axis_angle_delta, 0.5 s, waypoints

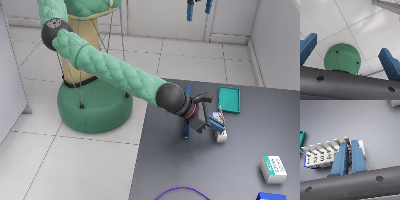R 1167 -269 51, 55 61 -57, 73 -69 -3, 7. L 769 68 213, 0 0 -100, 0 -100 0, 110. Camera 1542 -961 755, -56 55 -62, 68 73 3

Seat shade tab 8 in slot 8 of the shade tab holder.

right position: -16.2 -0.1 1.1; rotation: -0.60 0.73 -0.32 31.7; gripper: 1.3
left position: 0.0 0.0 0.0
